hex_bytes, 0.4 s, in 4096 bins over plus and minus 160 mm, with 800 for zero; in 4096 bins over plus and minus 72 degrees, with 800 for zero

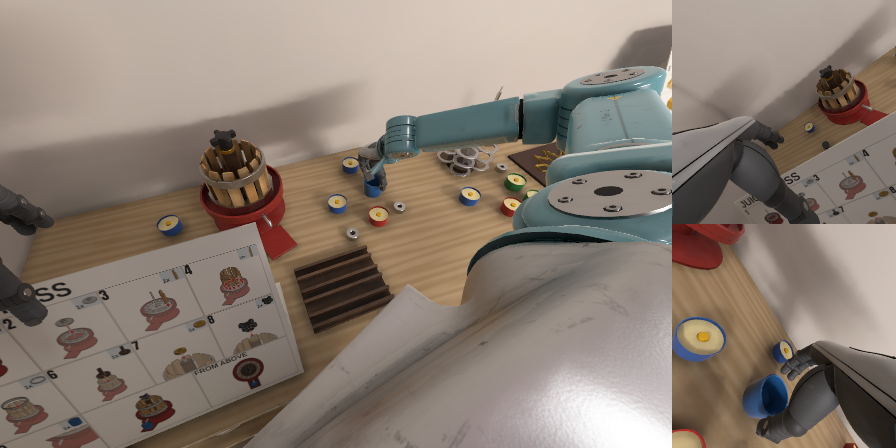R 104 500 560, 18 98 10, -47 0 89, 69, tips 15 5 124, 21 89 125, 4 89 125. L -289 222 131, -1 100 -1, 55 0 -83, 96, tips 15 12 123, 21 -106 124, 4 -106 125. Base. Head -43 52. Camera 1407, 0 78 62, 100 0 0

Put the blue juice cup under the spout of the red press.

82C7F78B48008008006FF80284A8007FF7A88008007B2800800800800800800800000800800800800800800800800800800800800800800
